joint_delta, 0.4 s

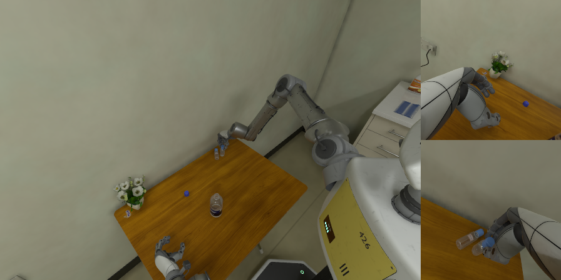R joints 37 96 -100 96 13 -31 135, 427 -722 78, 0 0 -100, 57 -82 0, 16, tips 16 32 134, 25 65 135, 7 63 135, -11 59 131. L joints 31 21 -50 92 47 -30 59, 620 -103 123, -19 -83 -52, -98 22 0, 46, tips 14 -20 134, 25 -81 135, 7 -82 135, -11 -44 71. Torso joints 747. Camera 456 247 1017, 4 -74 -67, -100 -5 0

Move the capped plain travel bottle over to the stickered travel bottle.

R461538513495455544534485t499511497i499493497m500494497r500501500 L500500500501499500500501t500500500i500500500m500499501r500501500
